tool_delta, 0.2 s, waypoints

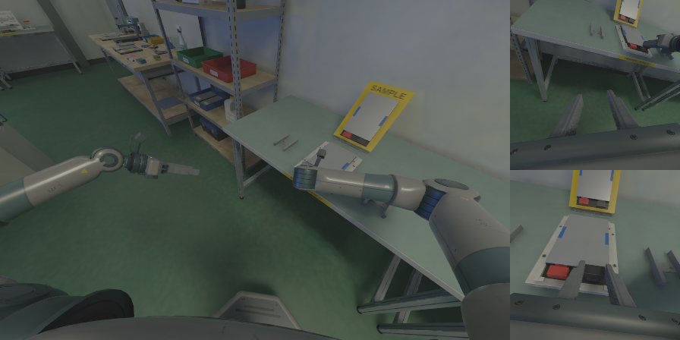R 311 558 489, 60 57 56, 69 0 -73, 42. L -249 503 456, 70 61 37, 68 -39 -62, 52. Base. Camera 623, 0 74 67, 100 0 0

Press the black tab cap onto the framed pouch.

R489501507500500500490 L500500500 B500500500
